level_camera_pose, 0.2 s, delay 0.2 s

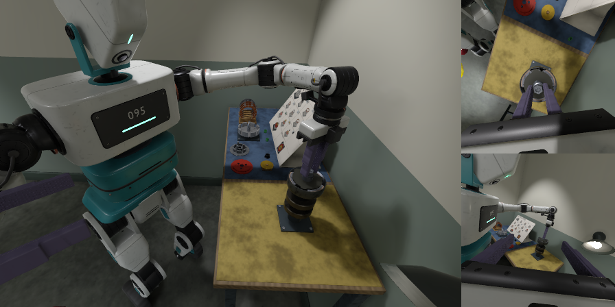R -229 247 199, 76 7 65, 65 -14 -75, 128. L 237 413 463, 0 100 0, 87 0 50, 27. Base. Camera 649, 1 61 79, 100 -1 0
R443562300576507565565486425128 L559603366500600500587500550027 B500500500

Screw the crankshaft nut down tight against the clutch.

L559604366500600500586500552035
